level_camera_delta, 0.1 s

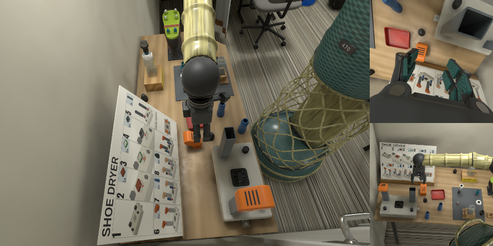R 14 538 294, 0 100 -1, 7 -1 -100, 68. Base. Camera 754, -6 86 50, 100 7 0

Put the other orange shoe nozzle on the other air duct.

R486545526500500500500 B500500500
